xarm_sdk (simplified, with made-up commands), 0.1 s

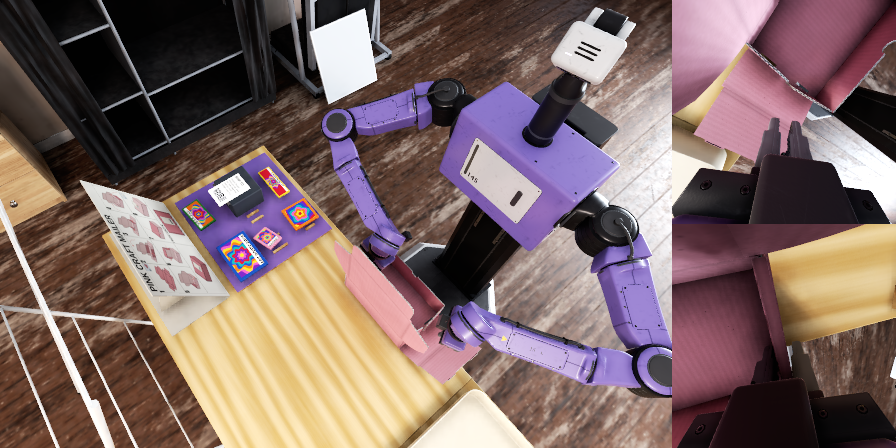R 392 -125 835, 1 -19 -98, 0 -98 19, 21. L 400 174 928, -11 -16 -98, -88 -45 17, 13. Base. Camera 820 219 2000, -32 -38 -87, -79 62 2
right.set_servo_cartesian([392.3, -124.7, 835.0, 169.1, -0.3, 0.3])
right.set_gripper_position(191)
left.set_servo_cartesian([399.6, 174.3, 928.1, 170.4, -5.2, -61.9])
left.set_gripper_position(118)
base.move(0.0, 0.0, 0.0)

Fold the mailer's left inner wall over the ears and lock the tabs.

right.set_servo_cartesian([392.0, -125.2, 829.6, 168.3, 0.0, 0.2])
right.set_gripper_position(146)
left.set_servo_cartesian([389.2, 242.1, 924.5, 161.5, -5.8, -36.0])
